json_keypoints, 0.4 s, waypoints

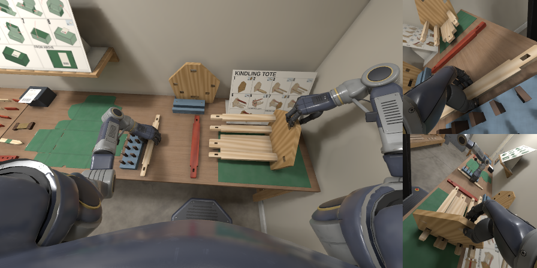R 445 -342 1128, 0 3 -100, 4 100 3, 12, tips 15 32 124, 25 59 125, 7 60 125, -10 42 56, -22 42 51. L 445 303 877, 1 1 -100, 1 100 1, 40, tips 15 -19 125, 20 -74 126, 4 -75 125, -13 -75 122, -28 -77 110. Base. Head 4 60. Camera 98 5 1605, 50 3 -87, 6 -100 0
{"right": {"points": [445.2, -346.1, 1248.3, 444.8, -358.1, 1127.8, 446.1, -326.3, 1128.8], "thumb": [15.3, 32.4, 124.1], "index": [25.4, 58.8, 124.9], "middle": [7.1, 59.5, 124.8], "ring": [-9.8, 42.4, 55.8], "little": [-21.7, 41.5, 51.2]}, "left": {"points": [443.8, 302.1, 996.9, 444.7, 332.8, 877.1, 444.3, 272.6, 876.8], "thumb": [15.5, -19.4, 124.8], "index": [20.5, -74.5, 125.8], "middle": [4.3, -74.7, 125.4], "ring": [-12.7, -75.0, 121.5], "little": [-27.5, -76.8, 109.5]}, "base": [0.0, 0.0, 0.000], "head": [0.061, 1.048]}

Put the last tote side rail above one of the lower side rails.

{"right": {"points": [445.9, -347.4, 1241.7, 445.1, -354.0, 1121.5, 446.0, -333.6, 1122.1], "thumb": [19.2, 63.5, 110.9], "index": [20.9, 43.2, 118.5], "middle": [5.4, 45.4, 117.3], "ring": [-9.9, 42.6, 55.5], "little": [-21.2, 41.1, 51.6]}, "left": {"points": [444.2, 301.8, 996.8, 445.0, 327.9, 876.9, 444.7, 276.8, 876.6], "thumb": [15.2, -24.0, 124.1], "index": [21.5, -67.5, 125.8], "middle": [4.3, -69.7, 125.4], "ring": [-12.7, -70.0, 121.5], "little": [-27.6, -72.8, 109.5]}, "base": [0.0, 0.1, 0.000], "head": [0.058, 1.047]}
